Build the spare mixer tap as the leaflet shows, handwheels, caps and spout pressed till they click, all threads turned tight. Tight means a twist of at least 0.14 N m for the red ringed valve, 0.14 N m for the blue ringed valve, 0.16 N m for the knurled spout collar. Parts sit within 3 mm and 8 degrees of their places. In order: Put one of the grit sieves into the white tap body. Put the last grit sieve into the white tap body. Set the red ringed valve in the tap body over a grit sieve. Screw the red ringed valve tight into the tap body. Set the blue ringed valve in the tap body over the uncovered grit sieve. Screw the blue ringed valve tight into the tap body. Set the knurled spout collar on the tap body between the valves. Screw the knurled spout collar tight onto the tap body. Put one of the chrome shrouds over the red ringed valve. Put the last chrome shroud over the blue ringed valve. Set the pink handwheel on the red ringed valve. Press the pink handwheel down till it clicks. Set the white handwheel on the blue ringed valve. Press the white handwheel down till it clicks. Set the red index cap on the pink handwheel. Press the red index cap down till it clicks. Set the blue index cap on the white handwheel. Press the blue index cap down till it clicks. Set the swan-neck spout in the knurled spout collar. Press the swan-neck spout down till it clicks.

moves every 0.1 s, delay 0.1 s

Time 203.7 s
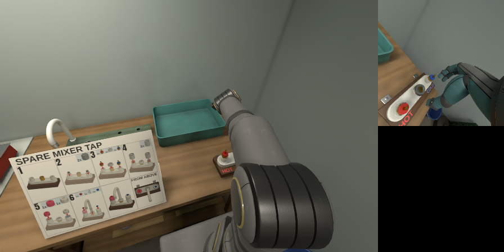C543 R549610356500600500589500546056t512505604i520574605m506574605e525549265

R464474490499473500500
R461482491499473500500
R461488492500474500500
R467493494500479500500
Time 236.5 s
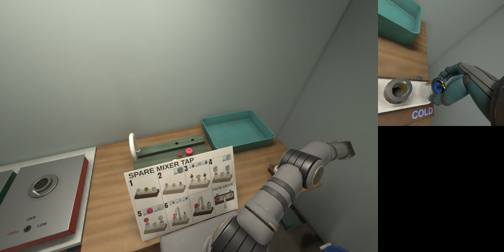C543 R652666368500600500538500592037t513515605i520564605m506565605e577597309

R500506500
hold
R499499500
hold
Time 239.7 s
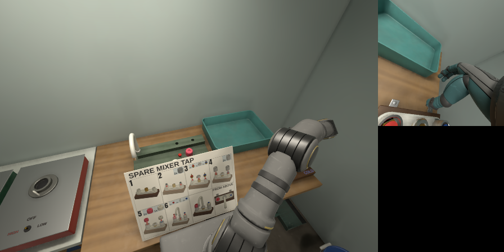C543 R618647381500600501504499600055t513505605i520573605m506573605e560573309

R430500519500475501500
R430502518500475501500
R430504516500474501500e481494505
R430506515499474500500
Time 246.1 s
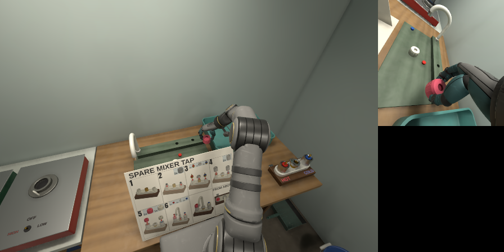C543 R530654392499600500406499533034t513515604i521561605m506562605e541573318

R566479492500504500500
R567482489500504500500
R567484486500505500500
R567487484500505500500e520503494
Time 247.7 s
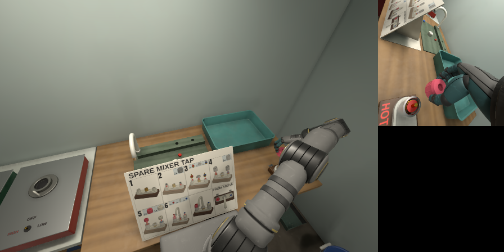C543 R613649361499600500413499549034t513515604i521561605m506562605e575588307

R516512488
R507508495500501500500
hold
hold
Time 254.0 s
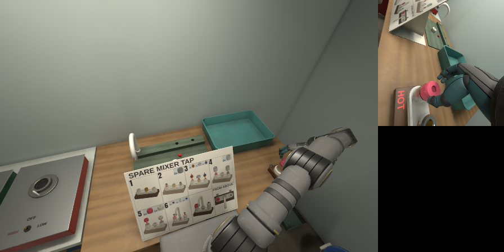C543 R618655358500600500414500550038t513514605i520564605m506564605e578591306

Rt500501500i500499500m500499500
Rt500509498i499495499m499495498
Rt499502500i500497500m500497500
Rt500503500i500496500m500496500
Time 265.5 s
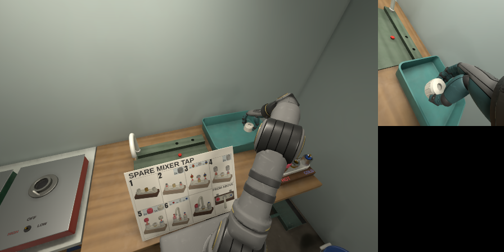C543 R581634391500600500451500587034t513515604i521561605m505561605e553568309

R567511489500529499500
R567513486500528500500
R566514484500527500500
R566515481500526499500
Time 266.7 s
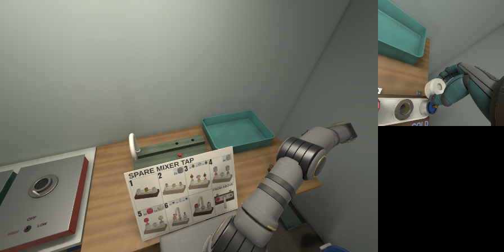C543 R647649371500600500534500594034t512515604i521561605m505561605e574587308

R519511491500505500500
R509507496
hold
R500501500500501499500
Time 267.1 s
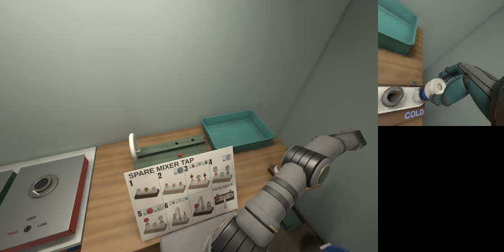C543 R652652368500600500538500593034t512515604i521561605m505561605e577591307

hold
hold
hold
R500500501
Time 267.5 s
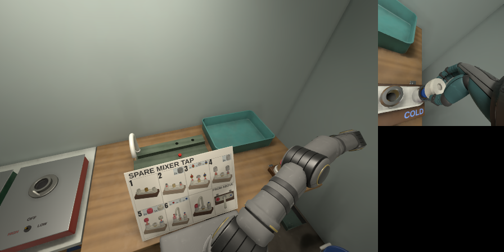C543 R652653368501600500539500592034t512515604i521561605m505561605e576591307

R501502501
R501504501
R500505500
R500506500
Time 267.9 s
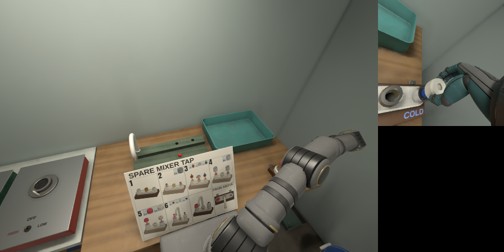C543 R652654369501600500539500592034t512515604i521561605m505561605e577592307

R499506500501500501500
R500507500
R499507501
R500507500
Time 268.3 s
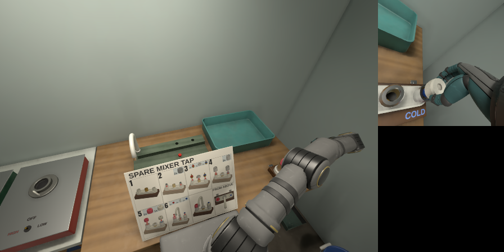C543 R652656369500600501539499592034t512515604i521561605m505561605e577593307

R499507500
R500507500t503523494i497488497m501489497
R499506500
R500506501
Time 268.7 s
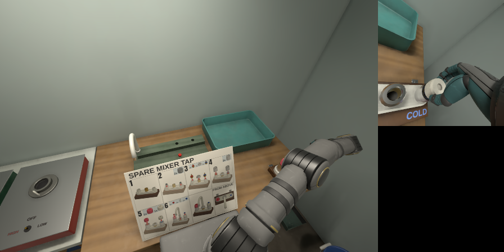C543 R652659369500600501539499592034t513515604i519562605m506561605e578594307

R499506501
R500505501
R499503500
hold
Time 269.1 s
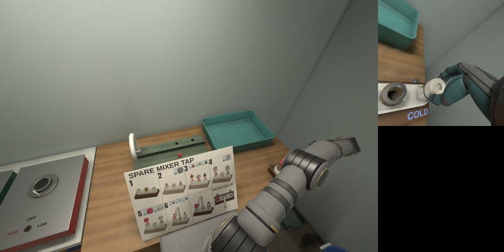C543 R653660369500600501539499592034t514515604i519562605m506561605e578594308

R500500501t501523495i499488498m500490497
hold
hold
R499500500
hold
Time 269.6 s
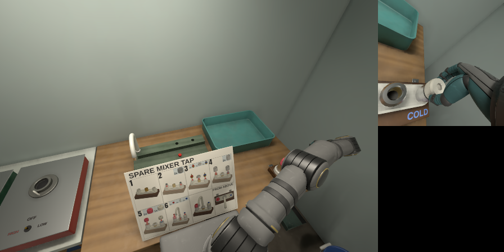C543 R653660369500600501539499592034t514514605i519561605m506561605e578594308

hold
Rt500516497i499492498m500493498
Rt500504500i500498500m500498500
Rt500499500i500501500m500501500
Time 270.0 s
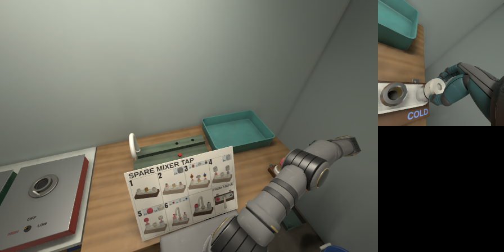C543 R652660369500600501539499592035t513514605i519562605m506561605e578594307

Rt500499500i500502500m500501500
Rt500499500i500502500m500502500
Rt500498500i500502500m500502500
Rt500495500i500506500m500507500
Rt500496500i500505500
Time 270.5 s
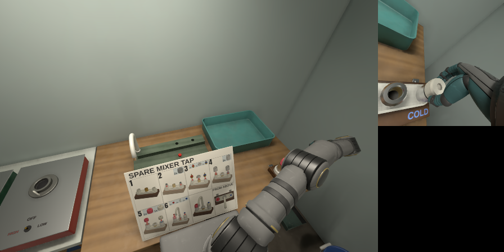C543 R652660369500600501539500592041t513511605i520565606m506564606e578594307

Rt500499500m499504500
hold
hold
R500496500
R499494500
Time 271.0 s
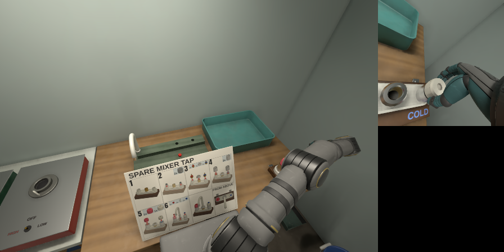C543 R652660369500600501539499592048t513509605i520569606m505569606e578594307

R499492500499500499500
R499492500
R499492500
R499492500
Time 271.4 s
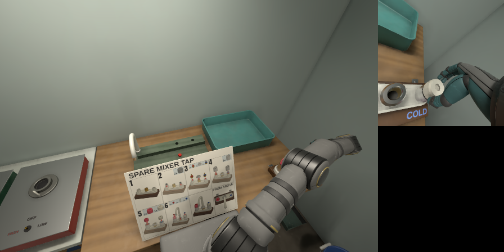C543 R652658368500600500539500592048t513509605i520569606m505569606e577593307

R499492500
R499493501
R499495501
hold
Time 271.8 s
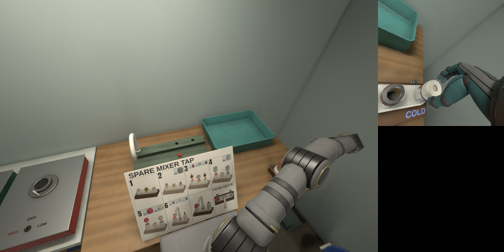C543 R652655368500600500539500592048t513509605i520569606m505569606e577592307

hold
Rt500504500i500497500m500496500
Rt500510500i500491500m500491500
Rt500512500i500488500m500487500
Rt500512500i500488500m500488500
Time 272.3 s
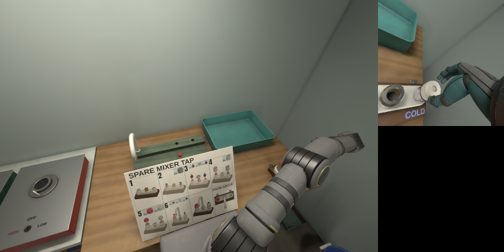C543 R652655368500600500539500592036t513515605i520563606m505563606e577592307

Rt500505500i500494500m500494500
Rt500505500i500496500m500497500
Rt500504499i500497499m500497499
Rt501513496i499493498m500493497
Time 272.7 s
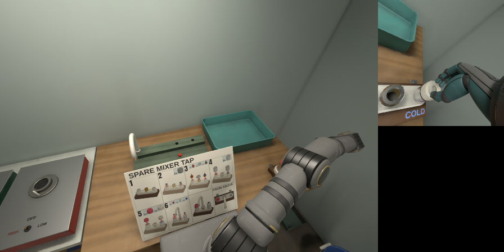C543 R652655368500600500539500592019t513523605i520554606m505555606e577592307

Rt499501500i501500500m500500499
R500502500i501502501m500502501
R500504500
R500506500i500501500
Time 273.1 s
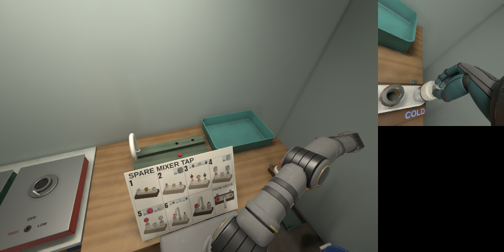C543 R652655368500600500539500592014t513527604i520553605m505553605e577592307

R499508500t500498500
R499510500
R499512500t500497500
R500514500i500502500
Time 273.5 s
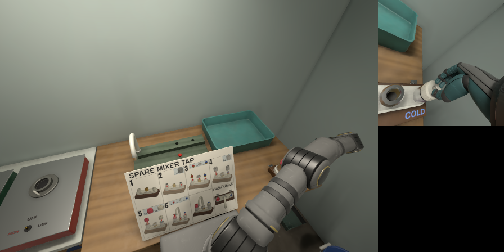C543 R653655369501600501539499592014t513526604i520553605m505553605e578592308

R500516500
R499517500t500497501i500502501
R499519500t500503500i500499500m500498499
R499522500t501510497i499495499m500494498
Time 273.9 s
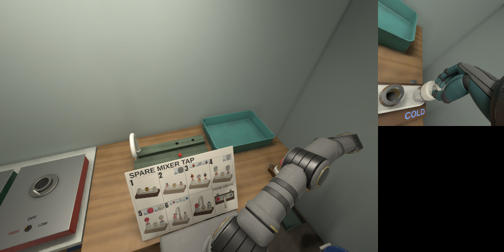C543 R653656369501600501539499592014t513526603i520553605m505553605e578592308

R500524500t502518494i499492497m500491496
R501502502500500500500t502517494
R501501500498500501500t502512496i499493498m500497499
hold
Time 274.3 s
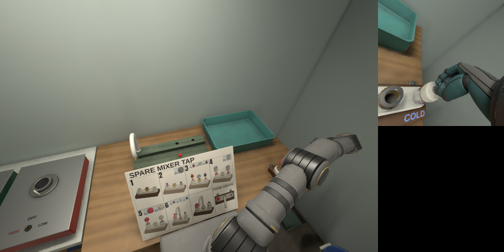C543 R653656369501600502539498592000t514540599i519549603m505545602e577592307

Ri499496500
R499500499
hold
Rt498486505i501506502m500508503
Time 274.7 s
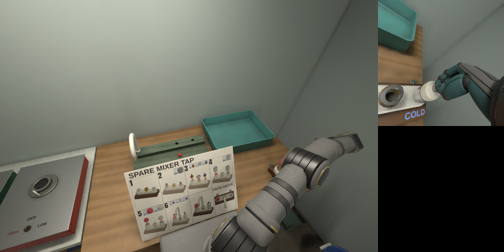C543 R653656369501600500539500592000t514540600i519548604m505546602e577592307

R499498499t498485505
R499493499t499487504i501507502
R499487500
R499480501
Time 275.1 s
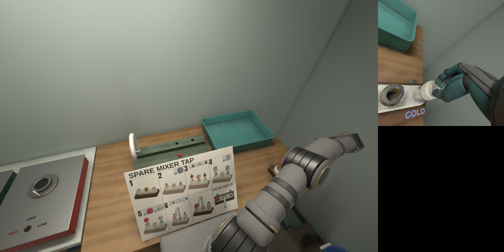C543 R652654368501600500539500592015t513526604i520554606m505553605e577591307

R499481500i501500500
R499485500i500499500
R499491500
hold
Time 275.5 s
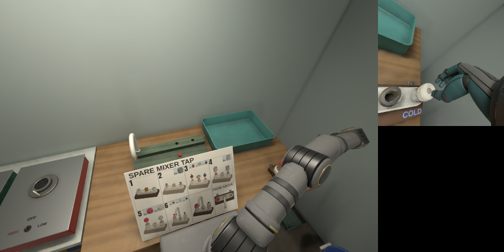C543 R652649368501600500539500592016t513525604i520554606m505553605e576589307

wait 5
R498500501
hold
hold
hold
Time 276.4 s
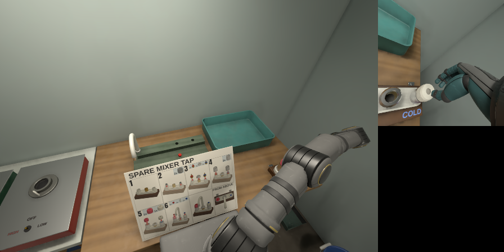C543 R652649368501600500539500592016t513525604i520554606m505553605e576589307

hold
Rt500498501i500504501m500499499
Rt500488502i499514502m499490491
Rt500476501i497525501m499482475
Rt500472499i494529498m500486468
Rt500475497i494522496m501494469
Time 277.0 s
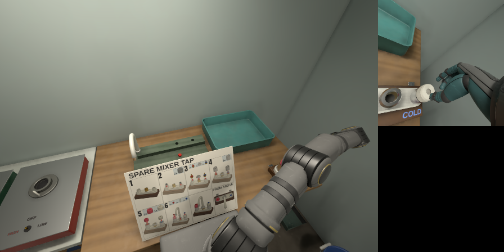C543 R652649368501600500539500592034t513509606i518573608m504539588e576589307

hold
hold
Rm500500497
Rt500501500i499498500
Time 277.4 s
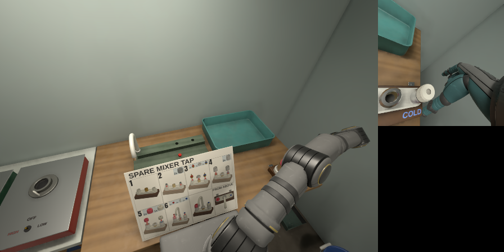C543 R652649368501600500539500592060t513490603i513588604m505537563e576589307

R494499502500498500500t500507501i500493501
R487498505500497500500t500512501i500488501
R473496511500494500500t500514501i500490500
R459495517500491500500t500512500
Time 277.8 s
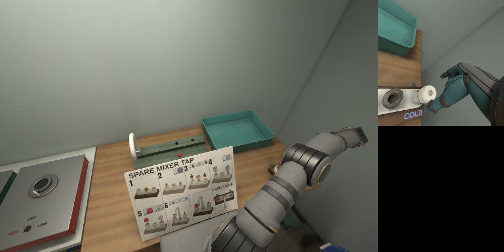C543 R647648371501600500535500594040t513503605i513574606m505536563e574586307

R446495521500488500500t500512500i500493499
R439495523500485500500t500512500i500490500
R435496524499482501500t500505500i500489500
R434497523499480501500t500503500i500495500
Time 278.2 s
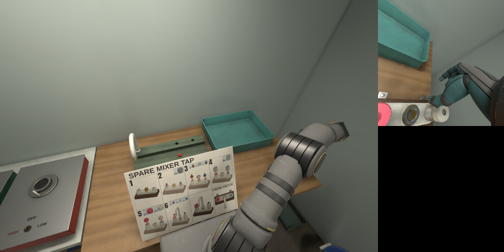C543 R630647377501600500521500598024t513514605i513565606m505536563e566577308

R434498522499478501500t500502500i500496500
R434500521500477500500t500503500i500498500
R434501520500476500500t500503499i500494499
R433503519500475500500t500502500i500499500
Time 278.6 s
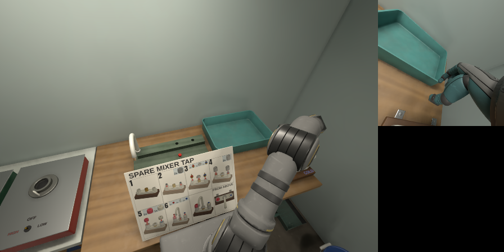C543 R608647384501600500495500600020t513516605i513561605m505536562e559571308

R433504517500474501500i500501500
R433505516500474501500
R433506514500473501500e485498507
R433507513500473500500
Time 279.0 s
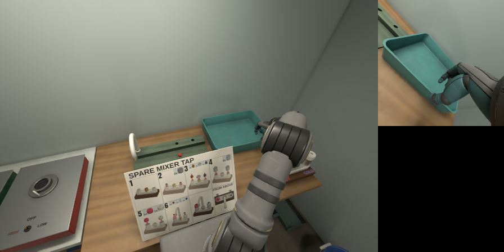C543 R582648391500600500461500592019t513517605i513562605m505536562e554569309

R432508511500472500500
R432509510500473500500
R432509508499472501500
R432510507499472501500
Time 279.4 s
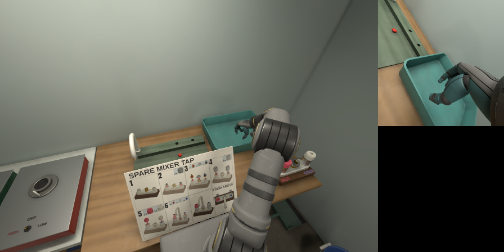C543 R560652394500600500434500575019t513517605i513562605m505536562e550570312

R432511505500473501500
R432512504500473500500
R432513501500474500500
R433514500500475500500
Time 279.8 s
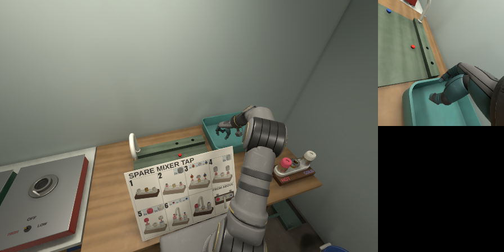C543 R537656395501600500414501551019t513517605i513562605m505536562e545572316

R433515497500476500500
R433515496500477500500
R434517493500478500500
R435518492500479500500
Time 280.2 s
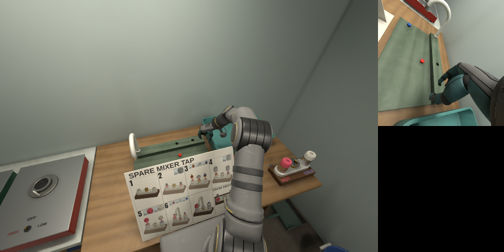C543 R517660394501600500404501529019t513517605i513562605m505536562e539576321

R436520489500480501500
R438521487500482501500
R446522486500485500500
R455522487500489500500
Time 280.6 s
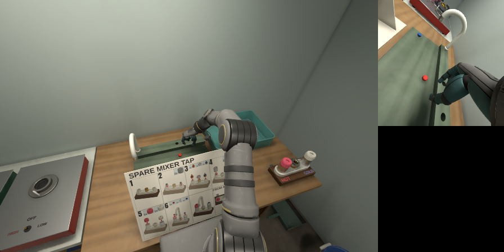C543 R496667390500600500400500508019t513517605i513562605m505536562e532580324

R469520490500492500500
R482517493500495500500
R492511496
hold
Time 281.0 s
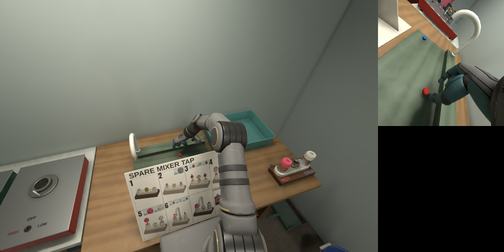C543 R488674387501600500400501500019t513517605i513562605m505536562e529584326

hold
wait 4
R502499500
hold
hold
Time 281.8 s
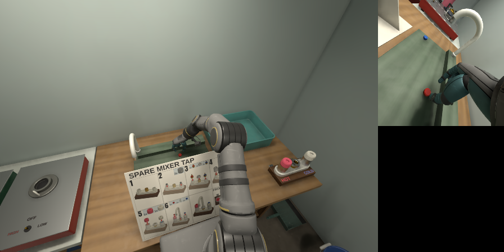C543 R488674387501600500400501500019t513517605i513562605m505536562e529584326

hold
R500506500
R500513500500500501500e497508504
R500521500
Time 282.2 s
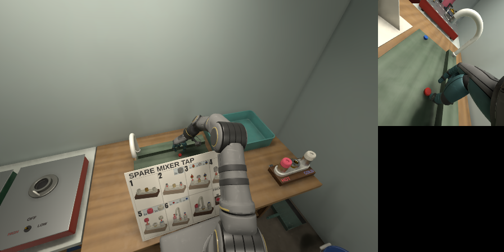C543 R488676387500600500400500500019t513517605i513562605m505536562e529585327

R501525500
R501522500
R501516500
R500509500
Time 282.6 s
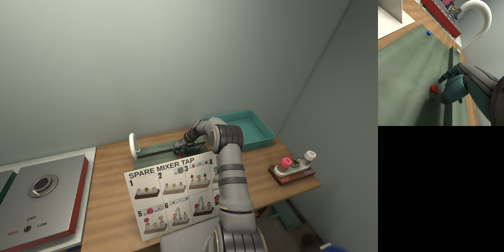C543 R488683387500600500400500500019t513517605i513562605m505536562e529589329

R500504500
hold
Rt500503500i500497500
Rt500505500i500495500
Rt500505500i500495500
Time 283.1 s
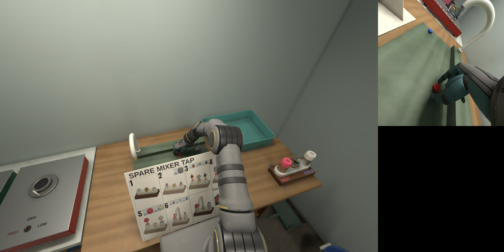C543 R488684387500600500400500500017t513518605i513561605m505536562e529590329

Rt500505500i500494500
Rt500505500i500494500
Rt500504500i500494500
hold
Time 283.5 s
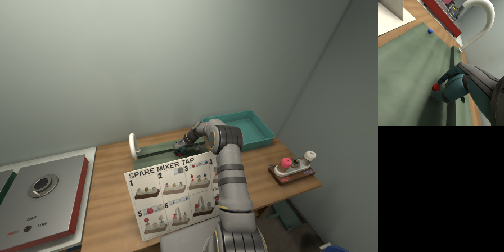C543 R488684387500600500400500500009t513524605i513554606m505536562e529590329

Rt500504499i500495499
Rt500508497i501492497m500500498
Rt501512496i502489496m500500497
hold
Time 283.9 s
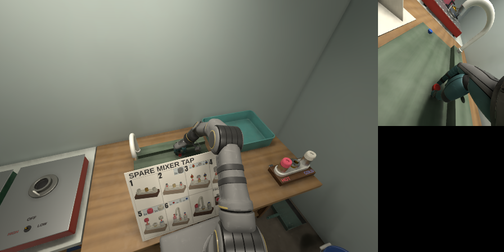C543 R488684387500600500400500500007t513524604i513552605m505536561e529590329

Ri502489497m500500497
hold
Rm500500497
hold
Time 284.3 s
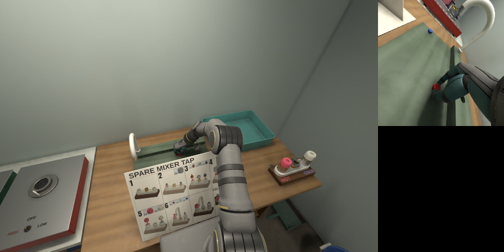C543 R488684387500600500400500500007t513525604i513553606m505537557e529590329

hold
R501492500i501488496m500500497
R504484501500501500500
R516471504500503500500
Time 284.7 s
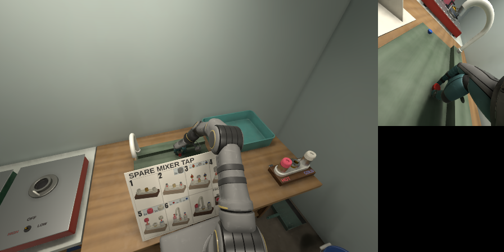C543 R488682387500600500400500500007t513525604i513552606m505537555e529589329

R530463507500504500500
R545460509500506500500m500501499
R555462508499507500500
R562466506499508500500
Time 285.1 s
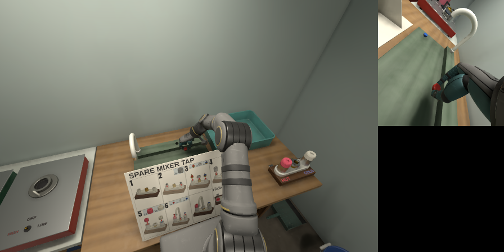C543 R501670389500600500400500506007t513525604i513552606m505537553e534581325

R566469503500509500500
R567472499500509500500
R568475495500510500500
R568478491500510500500
